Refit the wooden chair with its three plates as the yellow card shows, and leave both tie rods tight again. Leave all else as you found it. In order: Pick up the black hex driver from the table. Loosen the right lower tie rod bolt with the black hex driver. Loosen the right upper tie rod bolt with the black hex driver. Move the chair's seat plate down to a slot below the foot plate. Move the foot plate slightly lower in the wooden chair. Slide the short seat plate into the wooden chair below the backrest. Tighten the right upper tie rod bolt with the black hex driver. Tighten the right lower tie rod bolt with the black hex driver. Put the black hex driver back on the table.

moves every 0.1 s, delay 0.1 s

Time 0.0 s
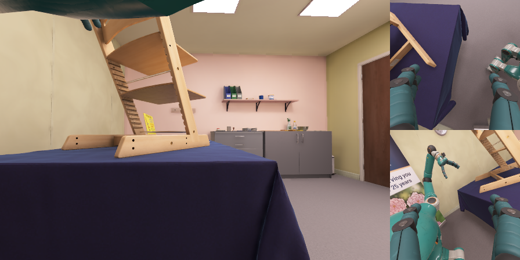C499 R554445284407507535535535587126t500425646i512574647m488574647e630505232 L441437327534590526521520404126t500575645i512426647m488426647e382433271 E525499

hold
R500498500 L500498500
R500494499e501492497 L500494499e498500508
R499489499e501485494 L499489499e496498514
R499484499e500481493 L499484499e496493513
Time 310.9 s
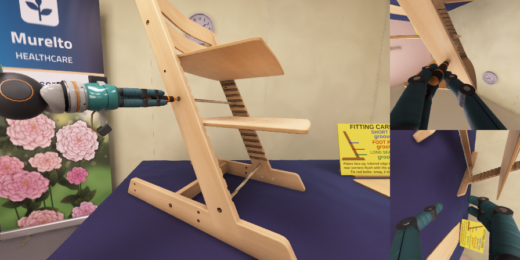C507 R605536312482550585489413549046t500468645i512531647m488532646e639481196 L469492356566495575425491565005t500485647i512457656m488469657e387454269 E505507

Lt500473482i500531500m500518499
Lt500471480i500533499m500519498
Lt500468477i500538498m500521498
L502500501t500465475i500540498m500522497
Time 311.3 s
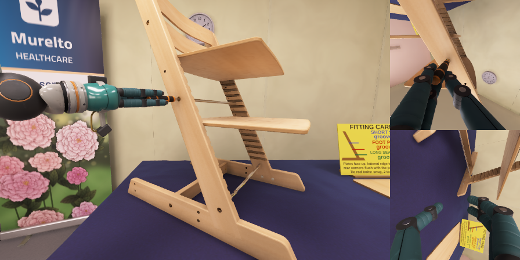C507 R605536312482550585489413549046t500468645i512531647m488532646e639481196 L469492356565494576424492565006t500486647i512455657m488471658e387454269 E505507

L501500500t500462471i500545496m500525497
L500500500499502500500t500461469i500548495m500526496
L501500499498502501500t500458464i500553494m500529495
L502497499497501503500i500557492m500527494
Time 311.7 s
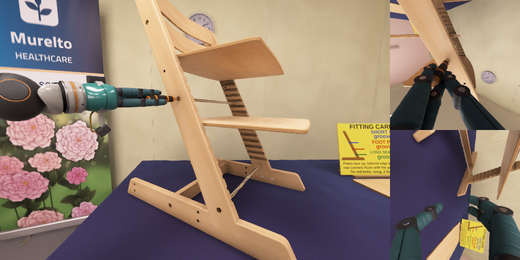C507 R605536312482550585489413549046t500468645i512531647m488532646e639481196 L468492356564494576424493564000t500485647i512455657m488481657e386454268 E505507

L502494498495501504500t500457461i500560490m500525493
L502494498i500563488m500526492
Lt500456458i500563488m500513497
L504495501500503502500i500563487m500506499
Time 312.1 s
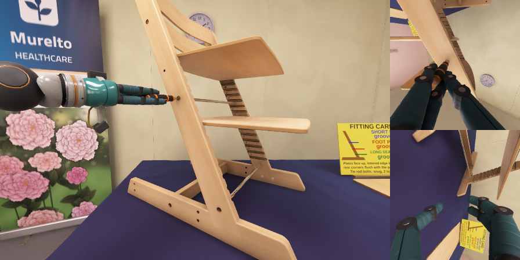C507 R605536312482550585489413549046t500468645i512531647m488532646e639481196 L469491356563500578423492563000t500486647i512457657m488486657e386451267 E505507

L505495503t500455456i500563487m500503500
L505496503498503500500t500456456m500506499
L505497503497503497500t500456454i500565486m500508498
Lt500456455i500565485m500510498
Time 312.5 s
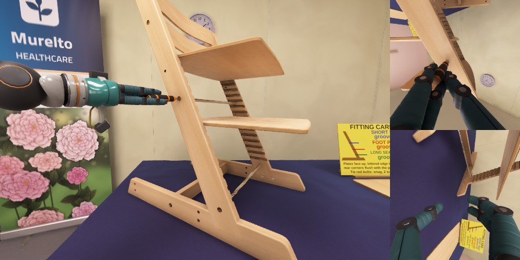C507 R605536312482550585489413548046t500468645i512531647m488532646e639481196 L469491356563500578423492563000t500486647i512457657m488483657e387451268 E505507

L505496503499503501500t500455452m500510498
L505495503i500565485
L505495503499502501500t500455451i500566483
Lt500455450m500510498
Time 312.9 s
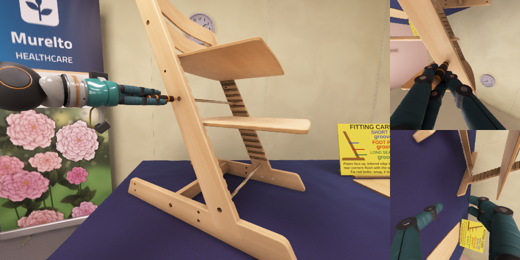C507 R605536312482550585489413548046t500468645i512531647m488532646e639481196 L469491356563500577423493563000t500486647i512458657m488484657e387451268 E505507

Lt500455449i500567482
L505496503i500568482m500511498
L504500502498502496500i500567482m500512497
L504504502497502491500t500456448m500513497
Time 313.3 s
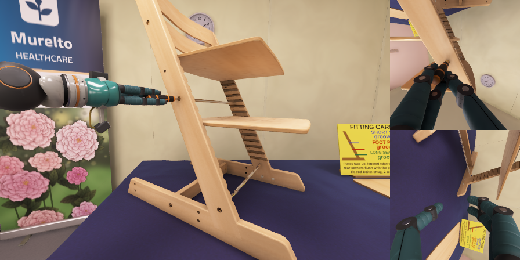C507 R605536312482550585489413548046t500468645i512531647m488532646e639481196 L469491356563500577423493563000t500486647i512459657m488484657e387451268 E505507

L504505502495502490500i500567482
L505504502493502492500m500515496
L505503501495502496500t500456448m500516496
Lt500457450m500517496
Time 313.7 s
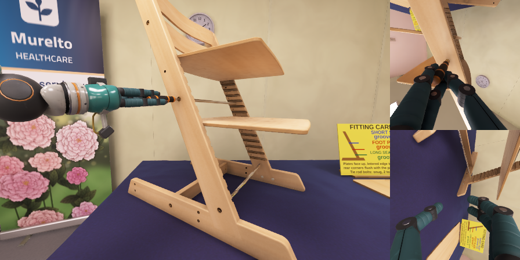C507 R605536311482550585489413549046t500468645i512531647m488532646e639481196 L469493356564495577423506564000t500486647i512459657m488485657e386455269 E505507

L504501502t500457448m500517496
Lt500458452m500518496
L504501501497501498500t500459455i500567481m500518495
L504503501495501495500
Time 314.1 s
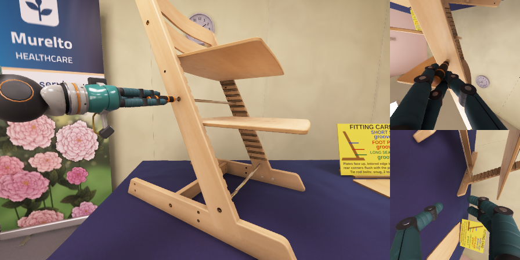C507 R605536312482550585489413549046t500468645i512531647m488532646e639481196 L469493356564495577424506564000t500487647i512460657m488486657e386455269 E505507

L505505501494500492500m500506499
L505505501492500491500m500505499
L505505501492501492500t500460458
L505504501494501494500t500461459m500507499
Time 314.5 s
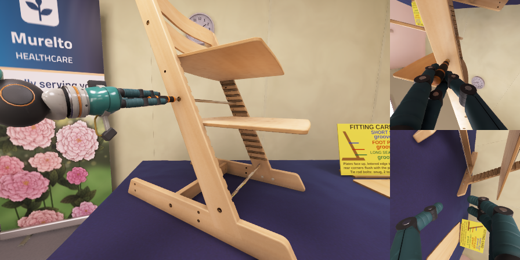C507 R605536311482550585489413549046t500468645i512531647m488532646e639481196 L469494356563493577424518563000t500487647i512460657m488484657e386457269 E505507

Lt500461460m500507499
Lt500462461m500508499
Lm500510498
L505502501496500498500t500462462
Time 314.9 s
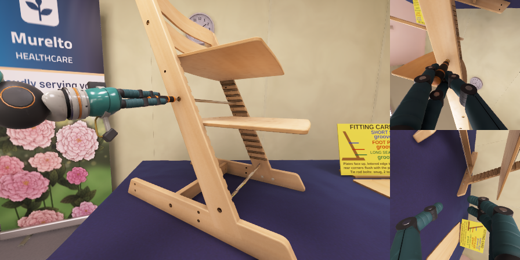C507 R605536312482550585489413549046t500468645i512531647m488532646e639481196 L469494356563493577425521563000t500487647i512461657m488484657e386457269 E505507

L505503501494500495500t500463463m500509498
L506504501492500492500t500463464m500509498
L506504500492500490500t500464465m500509498e504501504
L506504500492501490500t500464466m500510498
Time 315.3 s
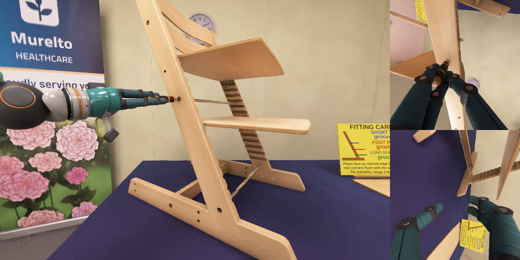C507 R605536312482550585489413549046t500468645i512531647m488532646e639481196 L470495356562493578427529561000t500488647i512461657m488486657e386458269 E505507

L506503501494501493500t500465467m500510497
L505501501497500497500m500509498
Lt500466468m500508498
Lt500467469m500508498
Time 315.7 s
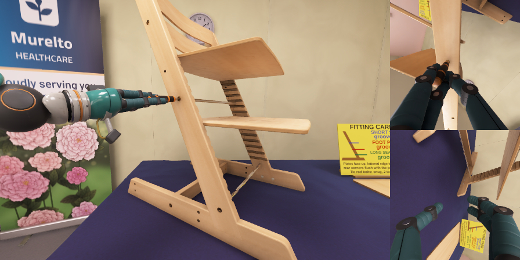C507 R605536312482550585489413549046t500468645i512531647m488532646e639481196 L470495356562493578429537560000t500489647i512463657m488489656e386458270 E505507

Lt500467470m500506498
L505501501497499495500
L506503501495499491500m500505499
L506503501493499490500m500506499
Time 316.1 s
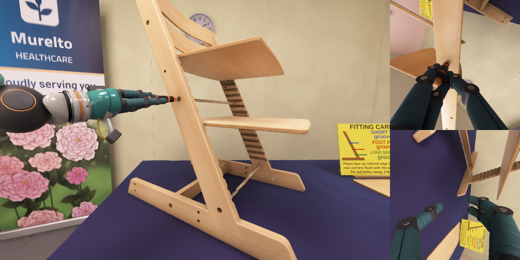C507 R605536311482550585489413549046t500468645i512531647m488532646e639481196 L470496355562493578431541559000t500489647i512464657m488491656e386458270 E505507

L506503501493499491500t500464468
L505501501496499494500t500465468m500505499
Lt500464468
Lt500467471m500505499
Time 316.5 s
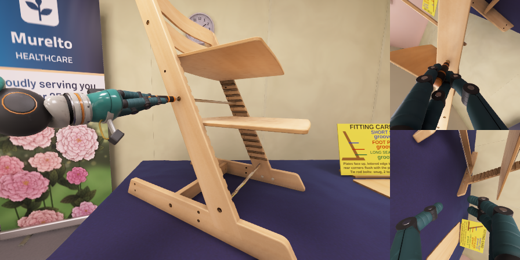C507 R605536312482550585489413549046t500468645i512531647m488532646e639481196 L470496355562492578435550556000t500489647i512465657m488489656e386460270 E505507

Lm500504499
L505500501498499497500t500466470m500503499
L505501501496499494500t500464468m500502499
L505501501495499491500t500465469m500499500
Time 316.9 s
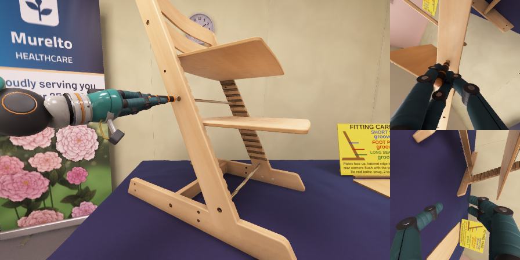C507 R605536312482550585489413549046t500468645i512531647m488532646e639481196 L471496355561492578435552556000t500490647i512466658m488489656e386460270 E505507

L506501501494499490500m500501500
L506501500493499490500t500464468m500497500
L505500501495499492500t500467471
L505499501497499495500m500494500
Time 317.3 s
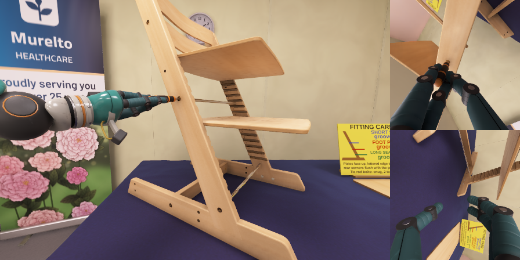C507 R605536312482550585489413549046t500468645i512531647m488532646e639481196 L471497355561491579441562552000t500490647i512466658m488489656e386462270 E505507

Lt500466471
Lt500464469m500491501
L505499501498499496500t500465469m500492501
L505500501496499493500m500489501
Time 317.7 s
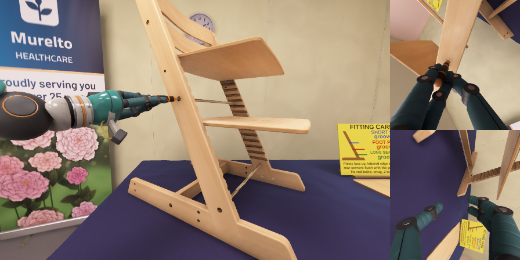C507 R605536312482550585489413549046t500468645i512531647m488532646e639481196 L471497355561491579442562552000t500490647i512466658m488489656e386462270 E505507

L506500500493499489500
L506500500492499487500m500486501
L506500500492499487500t500467472m500487501
L506500500m500484501
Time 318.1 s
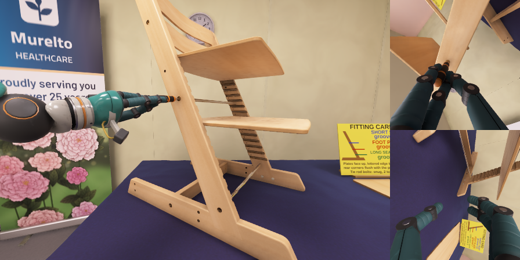C507 R605536311482550585489413549046t500468645i512531647m488532646e639481196 L471498355560491579447570548000t500489647i512466658m488488656e385463270 E505507

hold
Lm500481501
Lt500465470m500482501
L506499501495499493500m500479501
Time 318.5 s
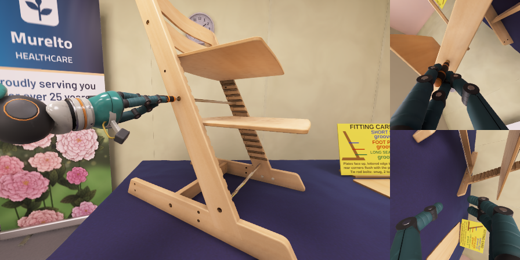C507 R605536312482550585489413549046t500468645i512531647m488532646e639481196 L471498355560490579449571548000t500489647i512465657m488488656e385464270 E505507

L506500501493499490500t500466471m500480501
L506501501491499486500m500478501
L506501500490499485500t500467471m500480501
L506501500490499485500m500479501
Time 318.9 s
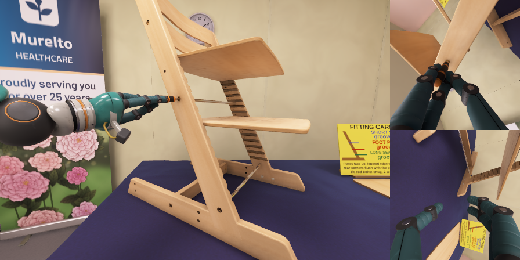C507 R605536312482550585489413549046t500468645i512531647m488532646e639481196 L472498354560490580454577545000t500489647i512465657m488487656e385465271 E505507

L506500501491499488500m500480501
Lm500479501
Lm500480501
Lm500479501
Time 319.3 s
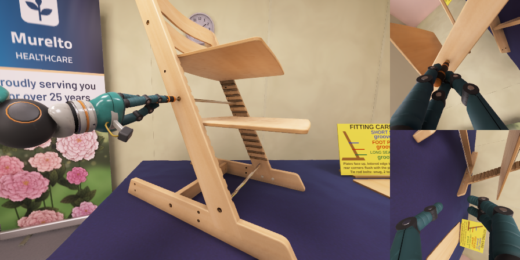C507 R605536312482550585489413549046t500468645i512531647m488532646e639481196 L472499354559490580459582541000t500489647i512465657m488487656e385466271 E505507

Lm500480501
L505500501493499491500t500469474m500479501
L505501501491499487500t500470474m500480501
L506501501489499485500m500479501
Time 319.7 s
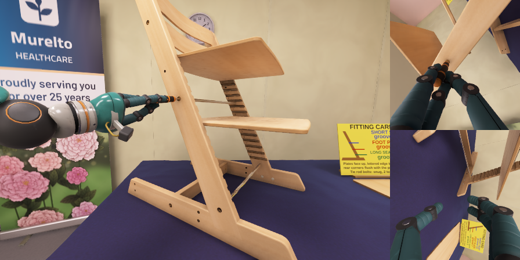C507 R605536312482550585489413549046t500468645i512531647m488532646e639481196 L472499354559489580462584539000t500489647i512465657m488487656e385466271 E505507

L505501501489499486500t500466476i500561481m500480501
Lm500479501
L504500502494498493500m500480501
Lt500466475e504497503
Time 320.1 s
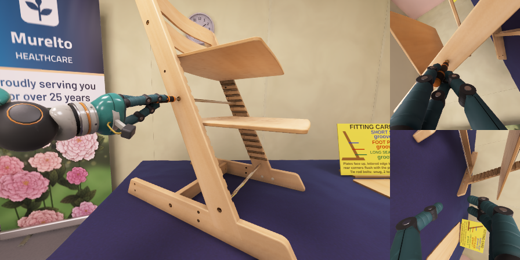C507 R605536312482550585489413549046t500468645i512531647m488532646e639481196 L473500354557490581470589533000t500487647i512463657m488486657e385468271 E505507

Lt500468475m500481501
Lm500482501
L504498502495500493500
L505499501492500488500t500468475m500482501
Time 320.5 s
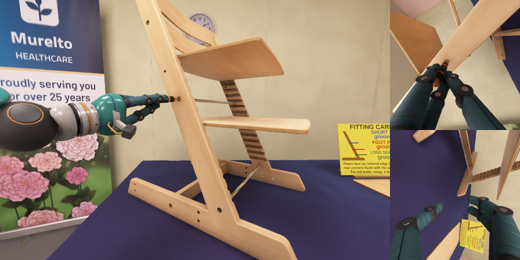C507 R605536312482550585489413549046t500468645i512531647m488532646e639481196 L473500354557490581470590532000t500487647i512463657m488485657e386467271 E505507

L507500500488499482500
L508500499485499479500
L507500499485499479500
L507499500485499479500t500467475
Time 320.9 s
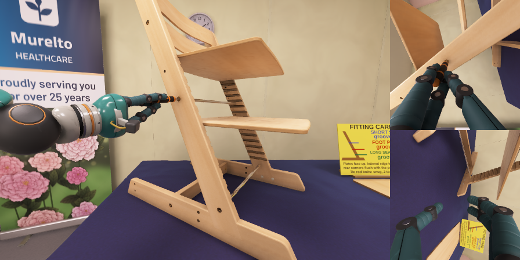C507 R605536312482550585489413549046t500468645i512531647m488532646e639481196 L474500353555490583487597520000t500486647i512462657m488485657e386469272 E505507

L507499500486500481500
L505499501490500486500
L503499502494499492500t500468476m500481501
Lt500467474i500564482
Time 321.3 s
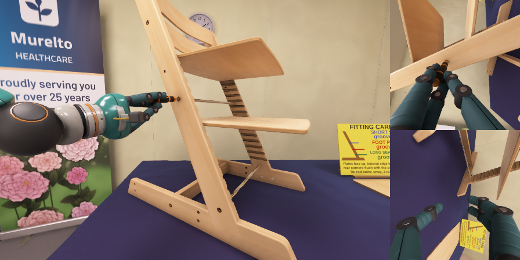C507 R605536312482550585489413549046t500468645i512531647m488532646e639481196 L476500352554490584504600509000t500486647i512462657m488484657e386471272 E505507

L502498503t500472473
Lt500470471i500564482m500480500
L502498503496499495500t500467473
L504499502493499490500t500469470
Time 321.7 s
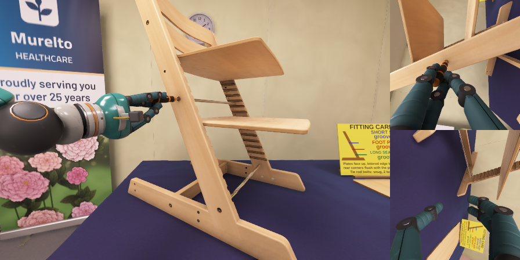C507 R605536312482550585489413549046t500468645i512531647m488532646e639481196 L476500351554491584504600508000t500487647i512462657m488486657e386471272 E505507

L506499500489499484500t500468470m500481501
L507499500486499481500t500470472e504502504
L507498500486500481500t500469471
L506498500486500481500t500473475
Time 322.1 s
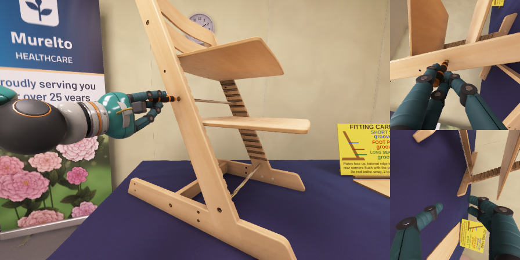C507 R605536312482550585489413549046t500468645i512531647m488532646e639481196 L477500351552492585522597496000t500487646i512462657m488485657e386472273 E505507

L506498500487500482500t500472474
L504499501490500488500
L503500502494500494500t500472475m500481501
Lt500474477
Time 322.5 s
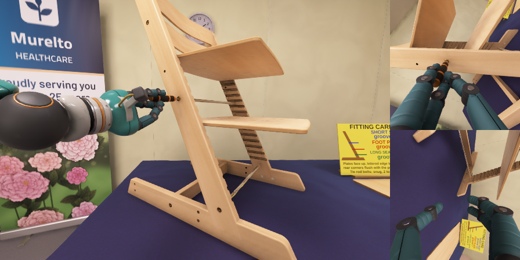C507 R605536312482550585489413549046t500468645i512531647m488532646e639481196 L479499350550493586538591485000t500487646i512463657m488486657e386473273 E505507

hold
L502500503496500496500t500472475m500480501
L503499502493500491500t500474477m500480501
L505498501489500486500t500471475
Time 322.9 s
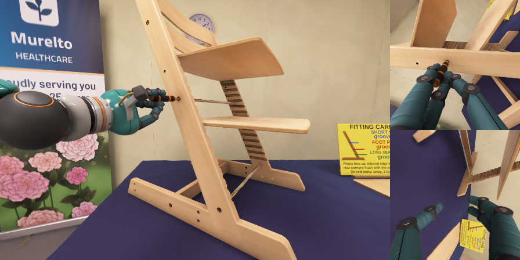C507 R605536312482550585489413549046t500468645i512531647m488532646e639481196 L479499349550493586541590484000t500488646i512464657m488487657e386473273 E505507

L506498500487501483500
L506497500486501482500t500473477m500480501
L505497501486501482500t500471475
L505497501487501484500
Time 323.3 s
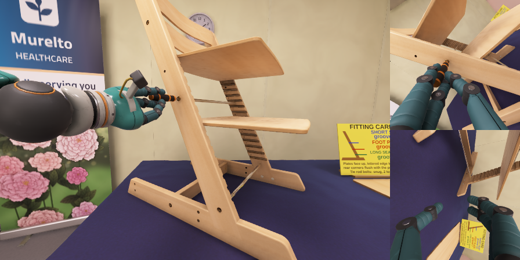C507 R605536312482550585489413549046t500468645i512531647m488532646e639481196 L480497348549495587559575471000t500488646i512464658m488487657e386474273 E505507

L504499502492500489500t500474477
L503500503496500495500t500472475
L502501503t500474477
Lt500472475
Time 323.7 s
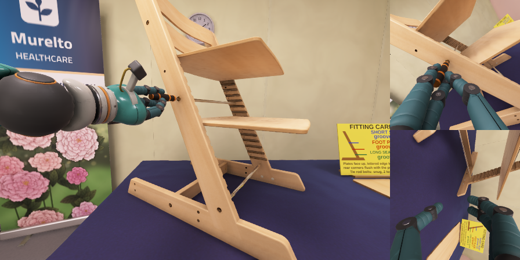C507 R605536312482550585489413549046t500468645i512531647m488532646e639481196 L481496348548497588567566466000t500488646i512464658m488487657e386475273 E505507

L502501503497501498500
L503499502494501493500m500478501
L504497502490501487500m500480501
L504496502488501484500e500498500
